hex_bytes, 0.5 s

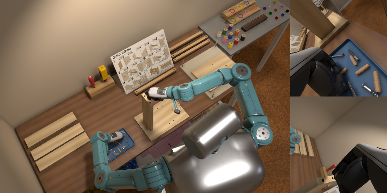R 3 1175 682, -32 92 24, -91 -37 19, 0, tips 21 44 80, 17 48 124, 6 44 74. L -201 1577 598, -1 100 0, -78 -1 -63, 0, tips 18 -37 105, 19 -55 107, 6 -44 66. Base. Camera 2397, -2 86 51, 100 2 0

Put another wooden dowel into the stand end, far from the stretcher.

800800800800800800FFF80080080080080080080080080080180071B800800800FFF80C7C37DB80D8397DA8017F07E5800800800
